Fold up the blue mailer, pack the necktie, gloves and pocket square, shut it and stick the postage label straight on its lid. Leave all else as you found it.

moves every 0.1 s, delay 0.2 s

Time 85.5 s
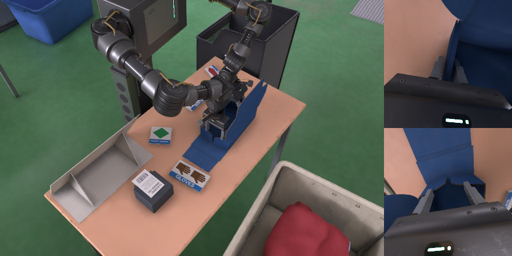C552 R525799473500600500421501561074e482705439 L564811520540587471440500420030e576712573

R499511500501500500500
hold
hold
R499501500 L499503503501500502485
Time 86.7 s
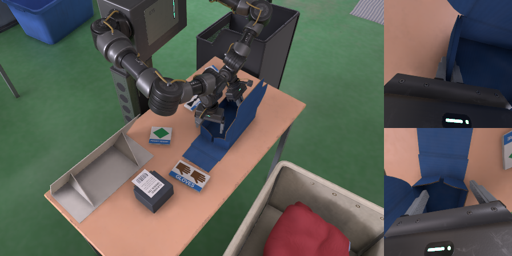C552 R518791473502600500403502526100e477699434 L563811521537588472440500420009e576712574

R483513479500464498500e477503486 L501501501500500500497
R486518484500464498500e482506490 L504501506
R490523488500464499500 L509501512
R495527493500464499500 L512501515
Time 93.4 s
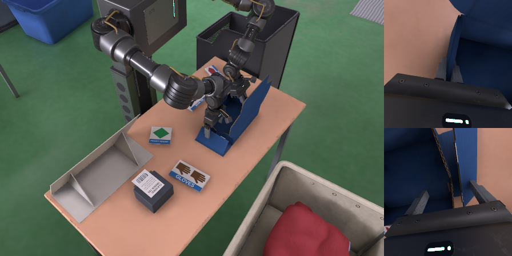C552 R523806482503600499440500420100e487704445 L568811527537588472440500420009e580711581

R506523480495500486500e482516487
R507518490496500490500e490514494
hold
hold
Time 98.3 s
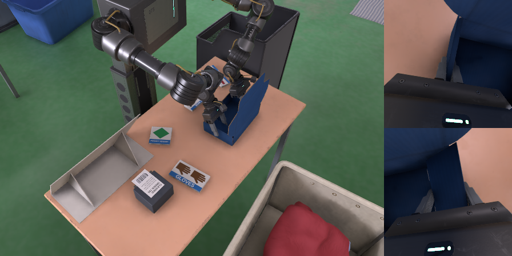C552 R533807484535588467441493419066e495712457 L568811528537588472440500420009e579712580

R493518483503501500500
R492516482501502501500
R492514483500502502500
R493513483498502503500
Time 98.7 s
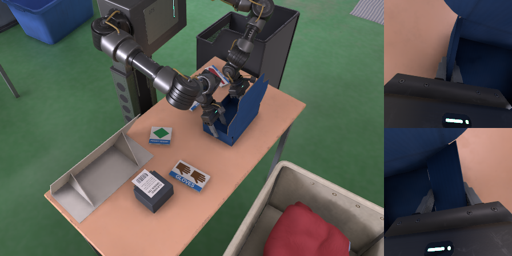C552 R533808483539588472442500419064e491713451 L567811527537588472440500420009e579712580

hold
R493512483
hold
hold
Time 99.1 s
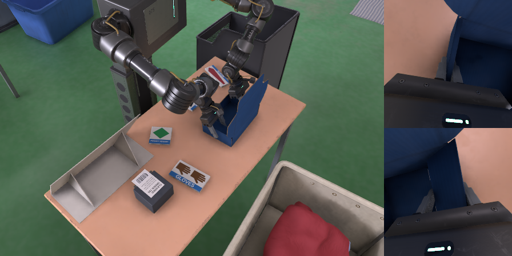C552 R533808483541588475441505419062e489713449 L566811526537588472440500420009e579712579

R499509486496501504507
R504507489495501505500
R506507492493502507500
R506508494490503508500
R505509497490502508507
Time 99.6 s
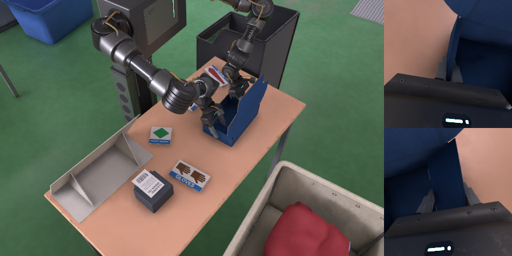C552 R533809482541588476442504419062e489713449 L567811526538588472441500420009e579712579

R504511497491501507500
R502512496493501505507
R501512496495502504507 L501507502
R500511495497502503507
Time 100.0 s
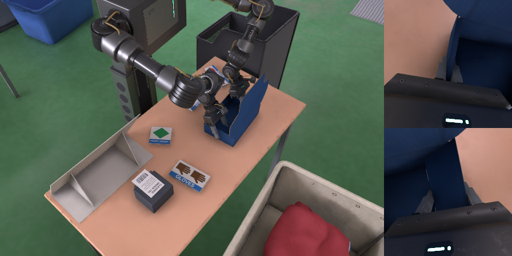C552 R534810482534588467442492419066e495714457 L567811527538588472441500419009e579712580

R500508495
R499505494 L501507502
R498504492 L501507501
R498504493
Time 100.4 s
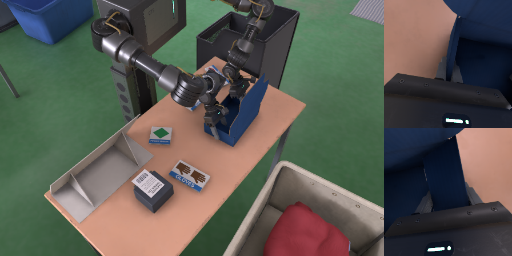C552 R534811482532588464442488419067e496715459 L567812527538588472441500419009e579712580

hold
hold
hold
hold
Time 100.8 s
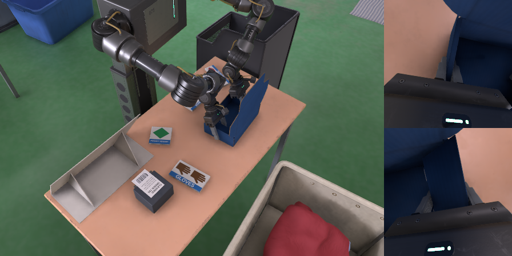C552 R534811481531588464442488420066e496715459 L567812527538588472441500419009e579712580

hold
hold
hold
hold
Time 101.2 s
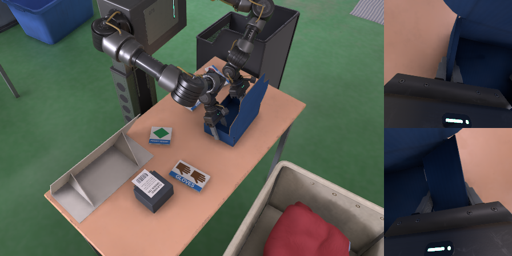C552 R534812481531588464442488420066e496715459 L567812527538588472441500419009e579712580

hold
hold
hold
hold
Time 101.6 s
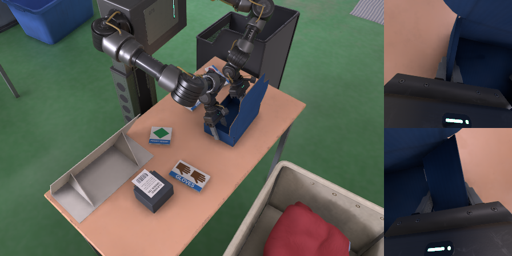C552 R534812481531588464442488420066e496715459 L567812527538588472441500419009e579712580

R499502493
hold
hold
hold
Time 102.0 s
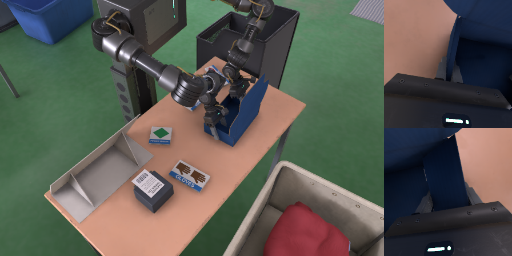C552 R534812481531588464442488420066e496715459 L567812527538588472441500419009e579712580

R502501498499501500528
R505500502
R508498505503500498500e501495499
R508495507508498496500
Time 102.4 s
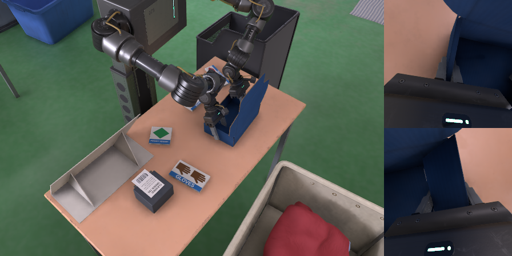C552 R534812481531588463441487420074e497715460 L567812527538588472441500419009e579712580

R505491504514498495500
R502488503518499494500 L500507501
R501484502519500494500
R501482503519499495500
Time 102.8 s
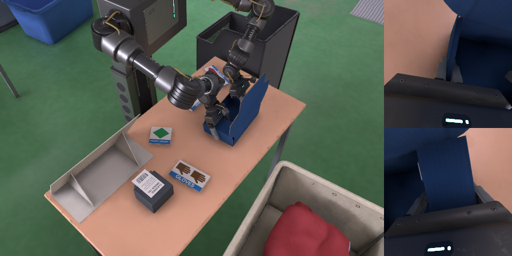C552 R536808484538590479443505418094e490712450 L567811527537588472441499420009e580712581

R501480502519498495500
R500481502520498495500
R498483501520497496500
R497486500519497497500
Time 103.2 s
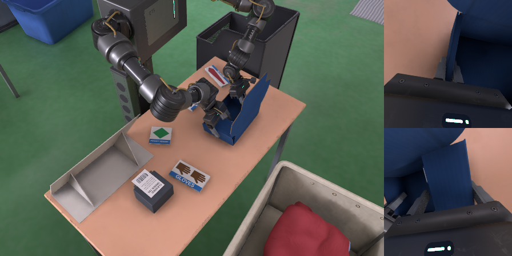C552 R536801485544590504445531422094e475709434 L567813527537589472440500420012e580712581

R498491500512498498500
R500496501505499499500 L501502500
hold
hold
